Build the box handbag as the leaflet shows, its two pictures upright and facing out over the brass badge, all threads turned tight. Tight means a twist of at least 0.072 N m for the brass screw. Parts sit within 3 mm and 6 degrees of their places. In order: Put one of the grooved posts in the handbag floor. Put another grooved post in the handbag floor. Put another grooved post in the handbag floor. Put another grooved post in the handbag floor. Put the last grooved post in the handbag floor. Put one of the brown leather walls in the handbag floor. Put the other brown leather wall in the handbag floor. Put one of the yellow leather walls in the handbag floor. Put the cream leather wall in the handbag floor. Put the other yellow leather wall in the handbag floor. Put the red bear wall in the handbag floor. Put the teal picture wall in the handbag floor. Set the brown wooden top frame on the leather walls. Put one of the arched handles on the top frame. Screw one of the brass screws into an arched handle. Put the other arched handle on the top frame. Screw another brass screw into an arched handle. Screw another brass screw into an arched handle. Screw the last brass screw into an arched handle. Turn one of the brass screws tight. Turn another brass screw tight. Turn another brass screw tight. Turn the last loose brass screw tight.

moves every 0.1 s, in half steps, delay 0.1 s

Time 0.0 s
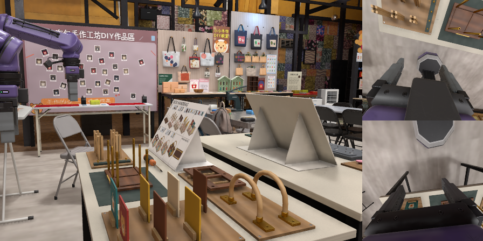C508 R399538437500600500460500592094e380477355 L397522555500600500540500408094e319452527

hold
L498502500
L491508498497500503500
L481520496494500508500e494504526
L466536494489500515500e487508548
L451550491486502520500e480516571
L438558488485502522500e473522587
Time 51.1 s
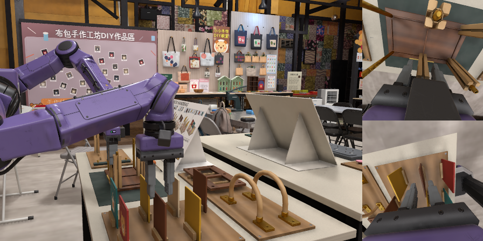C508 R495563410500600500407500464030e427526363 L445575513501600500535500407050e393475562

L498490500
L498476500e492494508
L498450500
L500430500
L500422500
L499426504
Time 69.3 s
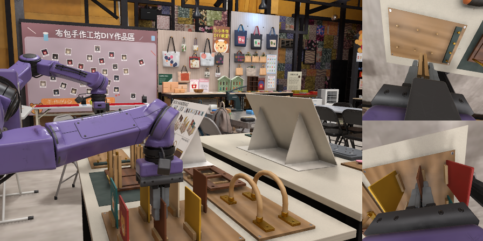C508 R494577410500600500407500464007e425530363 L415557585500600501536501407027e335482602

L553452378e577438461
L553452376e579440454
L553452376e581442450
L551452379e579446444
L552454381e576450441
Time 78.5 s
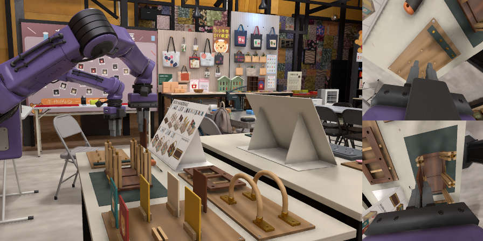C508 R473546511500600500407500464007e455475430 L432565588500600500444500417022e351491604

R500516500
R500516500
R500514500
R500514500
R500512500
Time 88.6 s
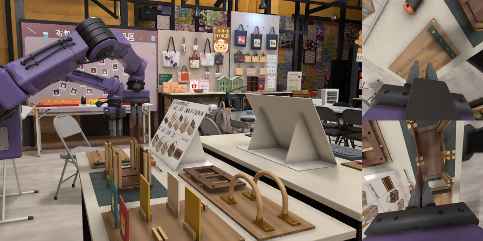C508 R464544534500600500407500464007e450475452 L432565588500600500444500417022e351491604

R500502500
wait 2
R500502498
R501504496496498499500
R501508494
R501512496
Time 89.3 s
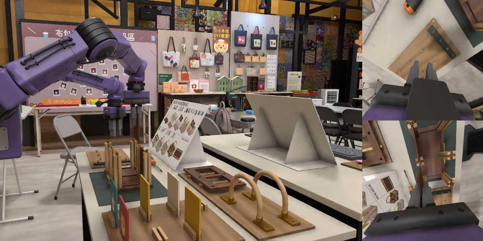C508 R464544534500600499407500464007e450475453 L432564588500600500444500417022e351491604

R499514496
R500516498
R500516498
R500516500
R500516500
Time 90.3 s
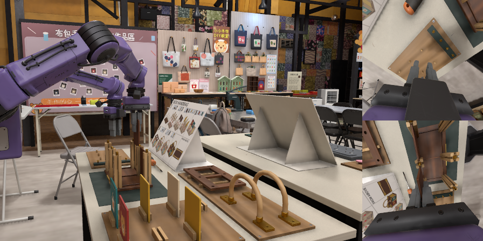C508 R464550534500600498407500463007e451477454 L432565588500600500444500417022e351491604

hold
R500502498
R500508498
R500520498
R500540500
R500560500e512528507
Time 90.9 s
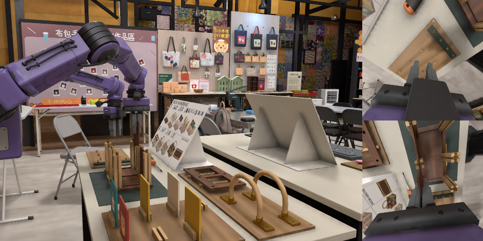C508 R464553533500600498407500463007e451478454 L432564588500600500444500417022e351491604

R500576500e515536511
R500584500e515538511
R500578500e513536511
R500566500
R500550500
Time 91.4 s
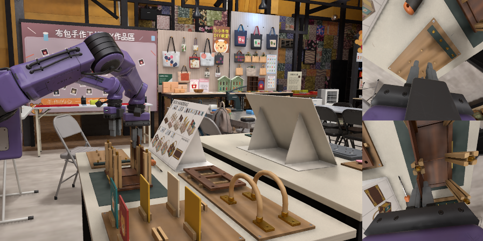C508 R464568533500600498407499463007e454485456 L432565588500600500444500417022e351491604

R500540500
R500530498
R500524500500500500523
R500514500
R500508500
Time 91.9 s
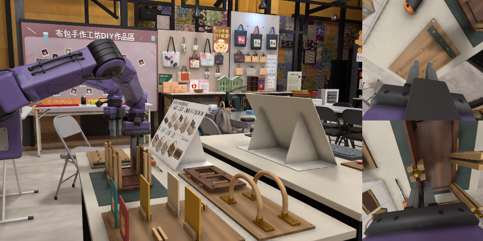C508 R464574533500600498407500463030e454488457 L432565588500600500444500417022e351491604

hold
hold
hold
R500490500
R500476500
R500450500
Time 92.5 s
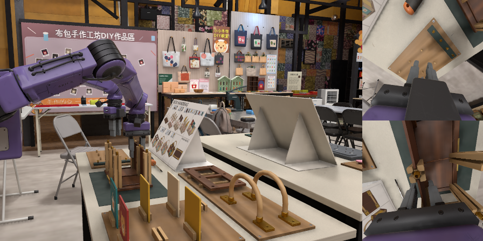C508 R464574533500600498407500463030e454487457 L432565588500600500444500417022e351491604

R500428498
R500416492e492462477
R503418479e496462466
R509432451e505464443
R518450422e509464420
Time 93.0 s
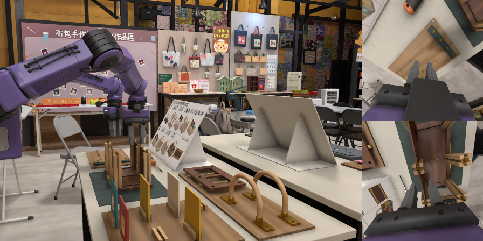C508 R464559531501600498407500463030e453480452 L432565588500600500444500417022e351491604

R523468390e516470393
R528482370
R530492359
R529496355
R529502355500500500500e499506360
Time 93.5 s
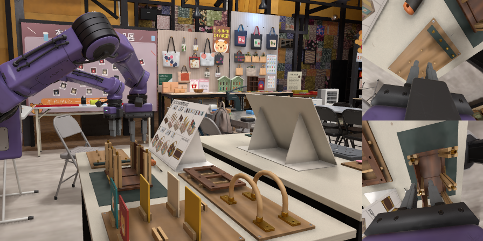C508 R470555507501600499407500463030e455475428 L432565588500600500444500417022e351491604

R529506355e495518357
R529510355
R530512353
R530514353
R529514355499500502500e464556367
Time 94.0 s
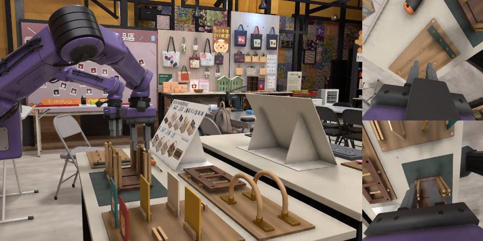C508 R476556478501600500407501464030e452480400 L432565588500600500444500417022e351491604

R529514355
R529514357
R529514363500502500500
R525514375
R519520399
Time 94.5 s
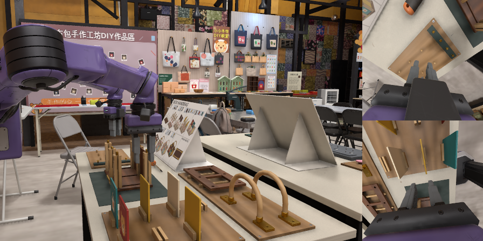C508 R481558451500600501407501464030e442495376 L432564588500600500444500417022e351491604

R514524421498500500500
R509528451
R506524472
R503518489
hold
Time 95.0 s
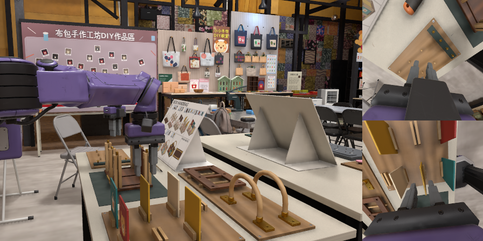C508 R483563440500600501407500464030e437505370 L432564588500600500444500417022e351491604

hold
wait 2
R497506495500502500500
R494516493
R494534491
R497552495
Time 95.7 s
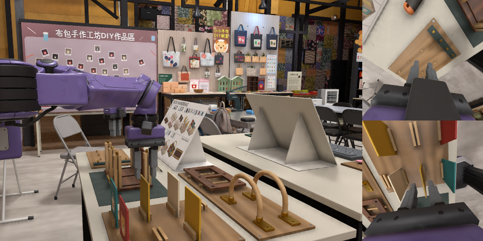C508 R483564440500600500406500465030e437506369 L432565588500600500444500417022e351491604

R500562498
R500564500
R500550500
R500536500
hold
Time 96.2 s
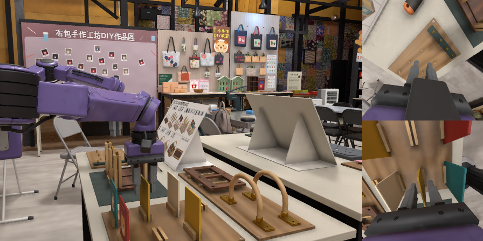C508 R483576439500600500406500465030e438507370 L432565588500600500444500417022e351491604

hold
R500502500
R500502500500500500470
hold
hold
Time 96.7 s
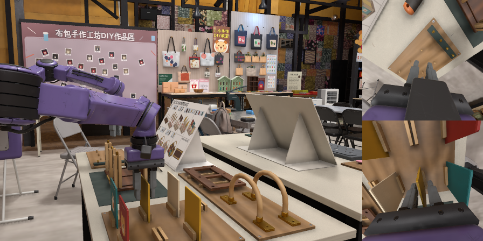C508 R483577439500600500406500465008e438507370 L432564588500600500444500417022e351491604

hold
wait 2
R498490500
R498478500
R496460507
R493450514498502500500
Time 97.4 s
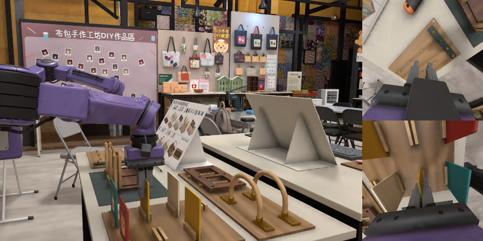C508 R483575439500600500406500465007e437507369 L432565588500600500444500417022e351491604

R493452520498506500500
R492460525500512500500
R487464540500522500500e517466521
R481460556500530500500
R472452579500538500500
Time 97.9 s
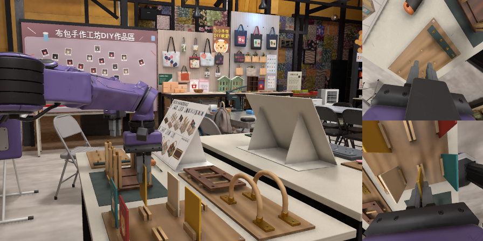C508 R480566445500600500403500474007e440501373 L432564588500600500444500417022e351491604

R466442597500542500500
R461436610502546500500
R459434613502548501500
R460438608502548501500e520412590
R464442599502544501500
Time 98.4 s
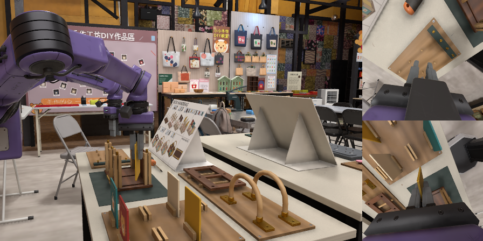C508 R473554466500600499400500505007e446481389 L432565588500600500444500417022e351491604

R469450586502538500500
R474458572502532500500
R482468554502524500500
R487478538500520500500
R488482536500516500500
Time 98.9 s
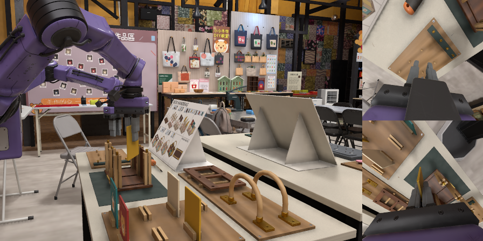C508 R468546479500600500404500526007e446471401 L432565588500600500444500417022e351491604

R487482538500516500500
R485482541502516500500
R485484541502516500500e500484535
R484486545502520500500e500484541
R480488554500522502500e498482552
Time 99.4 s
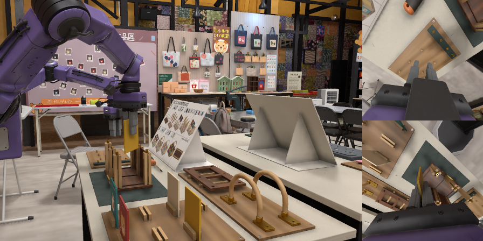C508 R466543487501600500407501537007e446466409 L432564588500600500444500417022e351491604

R479488565500526502500e495476565
R474488572500528500500e492476570
R476490570502528500500
R476492563502528500500
R477496565502530500500
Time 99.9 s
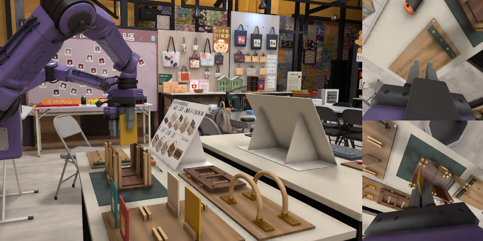C508 R461541500500600500416500554007e445462422 L432565588500600500444500417022e351491604

R473498576500536500500
R467500592500542500500
R462500606500548500500e474490605
R461500612502550500500
R461498612502550500500
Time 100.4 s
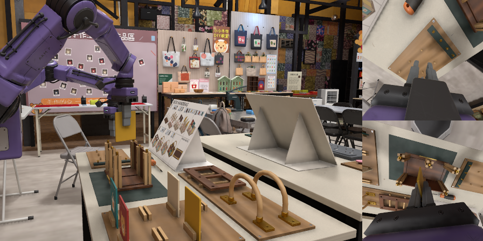C508 R455541518500600499434501575007e440459440 L432565588500600500444500417022e351491604

R463500603502546500500
R465500595502542500500
R470500579502536500500
R476500563502530500500
R484504545502522500500
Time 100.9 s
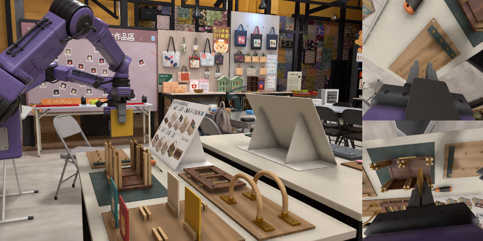C508 R449541537500600500458500591007e433461458 L432565588500600500444500417022e351491604

R491508531502514500500
R494514520e500512518
R497516511e505512511
hold
R500508500
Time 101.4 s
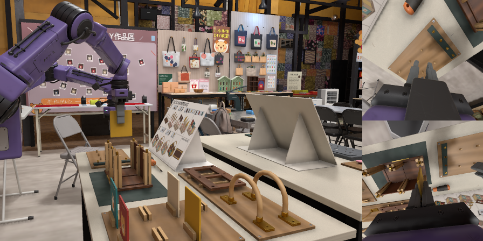C508 R447543541500600500464500593007e432463462 L432565588500600500444500417022e351491604

hold
R500502500
hold
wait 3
R500502498
R499506496499502502500
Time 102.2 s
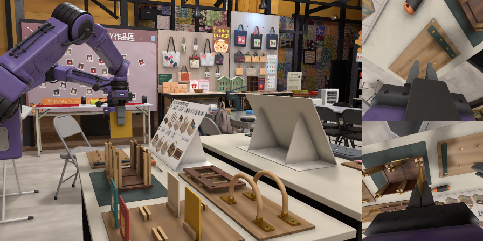C508 R447544541500600500464500593007e432463462 L432565588500600500444500417022e351491604

R497510495
R497512497
R500514498
R500514498
R500514498
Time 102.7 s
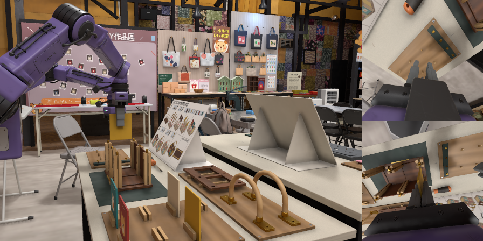C508 R447546540499600500465500594007e433464463 L432565588500600500444500417022e351491604

R500514500
R500516500
R500516500
R500514500
hold
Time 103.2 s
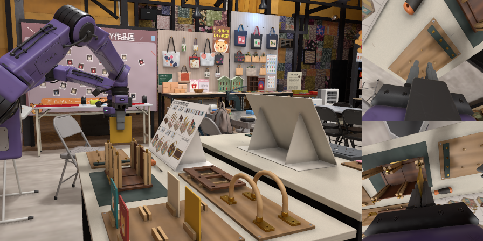C508 R447549540499600500464500593007e433464463 L432565588500600500444500417022e351491604

hold
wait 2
R500510500
R500520500
R500542498
R500560498
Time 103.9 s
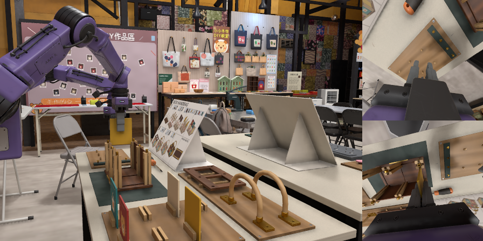C508 R447552541499600500464500593007e433466464 L432564588500600500444500417022e351491604

R500576498
R500582500e516534523
R500578500
R500566500
R500552500
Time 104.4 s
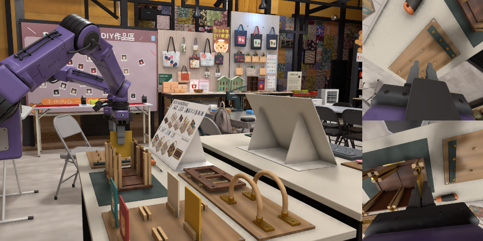C508 R447566540499600499464500593007e436471469 L432565588500600500444500417022e351491604

R500540500
R500530500
R500524500500500500523
R500514500
hold
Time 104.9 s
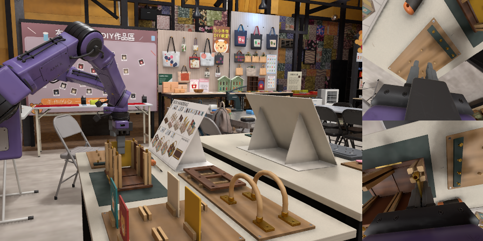C508 R447574540499600500465500593022e436474471 L432565588500600500444500417022e351491604

hold
hold
hold
R500490500
R500478500
R500454500
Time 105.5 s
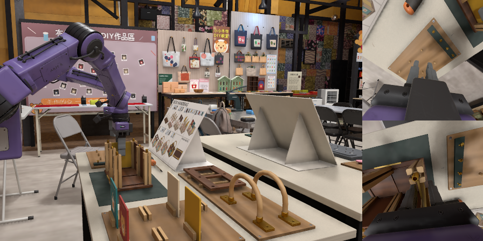C508 R447574540499600500464500593030e436474470 L432565588500600500444500417022e351491604

R500436498
R500428498
R501432496500498500500e498474476
R507446488500494500500
R513458478500488500500
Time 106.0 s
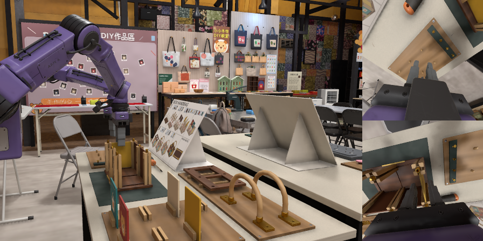C508 R447562540499600500464500593030e435468466 L432564588500600500444500417022e351491604

R521474466498486500500
R523482459498484500500
R522490462500484500500
R520494464500482500500
R525496457500476500500
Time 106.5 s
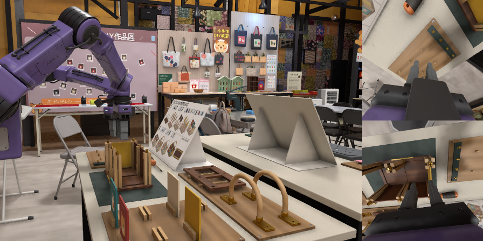C508 R451557534499600500455500589030e438465459 L432565588500600500444500417022e351491604

R534494445500470500500
R544492426500462500500e536496428
R553490411500458500500e541498412
R558490400500454500500e542502401
R561492395500452500500e537506397
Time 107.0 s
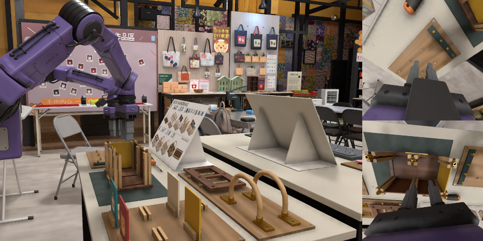C508 R458556521499600500436500577030e444464445 L432565588500600500444500417022e351491604

R561494395498454500500e531510398
R560496399498456500500e526516403
R554498409498458500500e522518410
R551500414500458498500e519522415
R550504416500456498500e517526418
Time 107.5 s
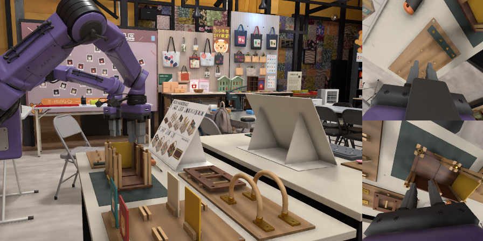C508 R470555501499600500415499553030e450467425 L432565588500600500444500417022e351491604

R551504414500454498500e515532416
R554506409498452500500
R557508402498452500500
R560510399498452500500
R560510399500452500500
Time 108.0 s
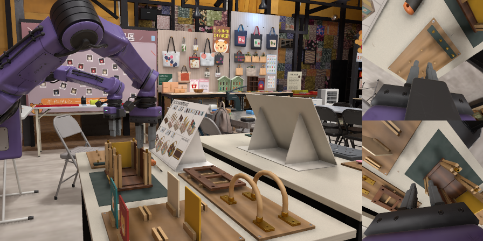C508 R481556483500600500403500524030e452474408 L432565588500600500444500417022e351491604

R560510399500450500500e496552415
R560510399500450498500e493554419
R558510400500452498500e490554424
R557510402500454498500e488550433
R551508412498458500500e487542446
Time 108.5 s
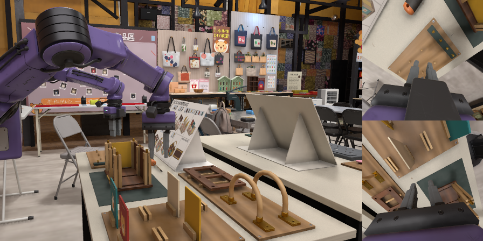C508 R492558463500600500400500490030e450484392 L432564588500600500444500417022e351491604

R545508423498462500500
R535506442498468500500
R525506459500474500500
R518510471500482498500
R513516476
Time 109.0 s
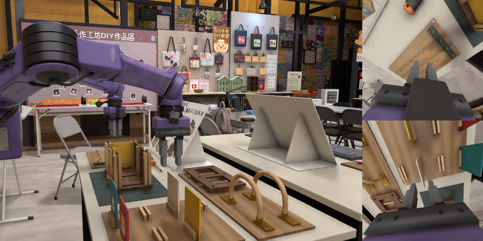C508 R500559450500600500406500467030e448490385 L432565588500600500444500417022e351491604

R510520483
R508522490
R503516495
hold
hold
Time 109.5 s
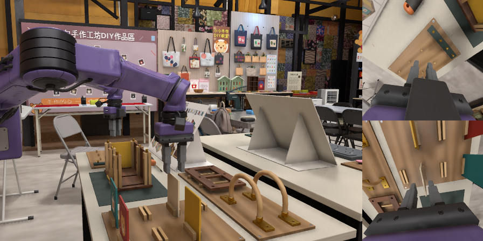C508 R502563447500600500407500464030e448492384 L432565588500600500444500417022e351491604

hold
R500500500
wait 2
R500508500
R498518500
R496538501500500502500
R494556501
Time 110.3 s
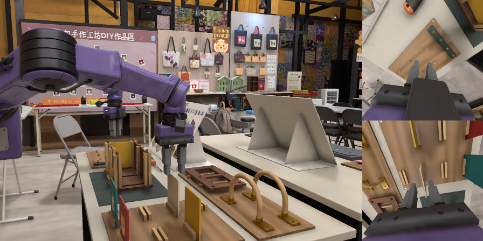C508 R502564447501600500407501464030e449492385 L432564588500600500444500417022e351491604

R496564501
R498562500
R498548500
R498532500
R500518500
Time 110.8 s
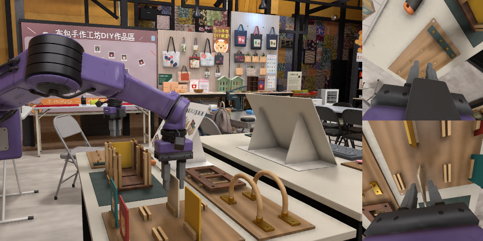C508 R501576448499600500407500464030e451495386 L432565588500600500444500417022e351491604

hold
hold
R500500500500500500470
hold
hold
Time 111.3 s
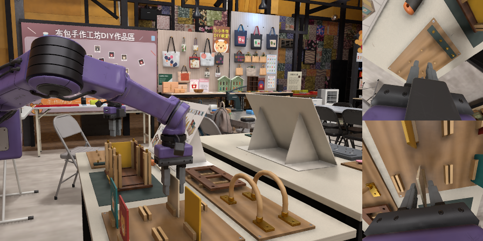C508 R501577448500600500407500464010e451495386 L432565588500600500444500417022e351491604

hold
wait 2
R500488500e496504493
R498476500
R496460507
R491448513500502500500
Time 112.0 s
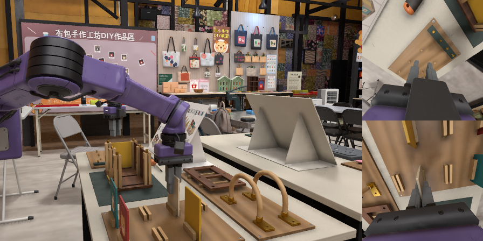C508 R501575448500600500407500464007e450495385 L432565588500600500444500417022e351491604

R488452517500508500500
R485458522500516500500
R477464534498526500500
R470458548500536500500
R460452563500544500500
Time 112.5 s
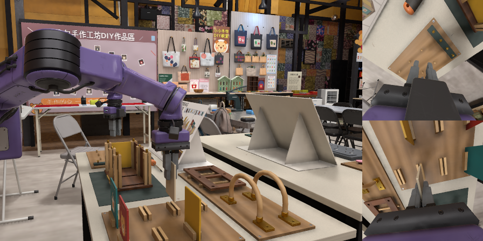C508 R498567452500600500404500473007e450490387 L432564588500600500444500417022e351491604

R454446573500548500500e503452538
R449442578500550500500
R447442579500550502500
R449442580500552502500
R449444578500552502500
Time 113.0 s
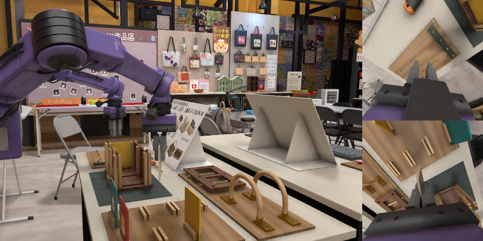C508 R489556467500600500400500506007e450479396 L432564588500600500444500417022e351491604

R449446578500552500500e490442560
R451450578500552500500
R451458578500550500500
R451464578502550500500
R449470578502550500500
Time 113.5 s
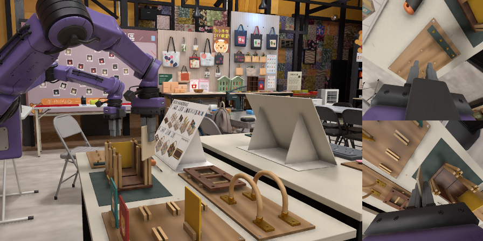C508 R479546482500600499408500540007e447468409 L432564588500600500444500417022e351491604

R447474581502552500500e480460571
R448480582500552502500
R448486582500552502500
R448492582500550500500
R449496580502550500500
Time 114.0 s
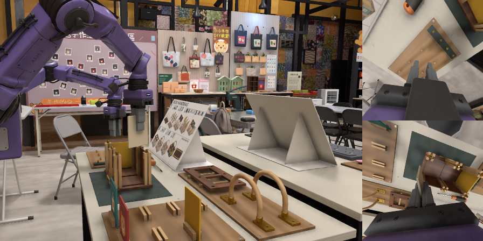C508 R469542498500600500428500570007e443460425 L432565588500600500444500417022e351491604

R451498578502550500500
R452498573502548500500e472484571
R460498563502542500500
R467498551500536500500
R476502537500526500500
